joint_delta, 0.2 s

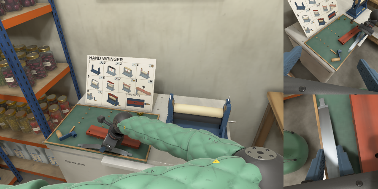R joints 36 91 -60 126 -79 43 -46, 539 -416 32, 20 53 -82, 94 -35 0, 24. L joints 54 24 -29 119 -100 88 -9, 693 -11 382, 18 -79 -59, -98 -19 -4, 110. Torso joints 696. Base. Camera -76 -567 735, 82 -5 -58, -10 -99 -6

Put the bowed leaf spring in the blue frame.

R510513513508518515500476 L500500500501500500500500 B500500500
